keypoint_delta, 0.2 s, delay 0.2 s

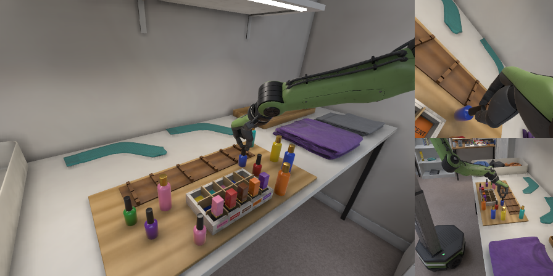R 135 311 568, 23 96 16, -57 0 82, 2, tips 15 34 124, 17 58 125, 6 44 69, -10 40 61. Base. Camera 418, 2 45 89, 100 -3 0

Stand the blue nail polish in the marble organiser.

R476460441494497526493496514t502514496i502487495m500500496r500501496 B500500500
